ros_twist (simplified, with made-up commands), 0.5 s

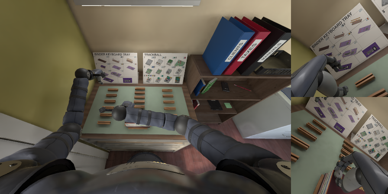R 433 129 104, 0 1 -100, 99 -10 0, 16, tips 8 32 123, 25 61 125, 5 66 125, -10 43 56, -22 42 51. L 680 340 169, 17 0 -98, -98 1 -17, 48, tips 15 -15 124, 24 -78 126, 6 -78 126, -10 -40 66, -21 -39 59. Base. Head 0 54. Camera 123 2 715, 58 0 -81, 0 -100 0

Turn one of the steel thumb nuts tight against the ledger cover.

right_twist: {linear: {x: 0.000, y: 0.000, z: 0.000}, angular: {x: 0.00, y: 0.00, z: 0.00}}
right_gripper: {position: 0.024}
right_thumb: {thumb_x: 0.001, thumb_y: -0.008, thumb_z: 0.000}
right_index: {index_x: 0.001, index_y: 0.010, index_z: 0.001}
right_middle: {middle_x: 0.000, middle_y: 0.004, middle_z: 0.000}
right_ring: {ring_x: 0.000, ring_y: 0.000, ring_z: 0.000}
right_little: {little_x: 0.000, little_y: 0.000, little_z: 0.000}
left_twist: {linear: {x: 0.000, y: 0.000, z: 0.000}, angular: {x: 0.00, y: 0.00, z: 0.00}}
left_gripper: {position: 0.049}
left_thumb: {thumb_x: 0.000, thumb_y: 0.000, thumb_z: 0.000}
left_index: {index_x: 0.000, index_y: 0.000, index_z: 0.000}
left_middle: {middle_x: 0.000, middle_y: 0.000, middle_z: 0.000}
left_ring: {ring_x: 0.000, ring_y: 0.000, ring_z: 0.000}
left_little: {little_x: 0.000, little_y: 0.000, little_z: 0.000}
cmd_vel: {linear: {x: 0.000, y: 0.000}, angular: {z: 0.000}}
head: {pan: 0.00, tilt: 0.00}
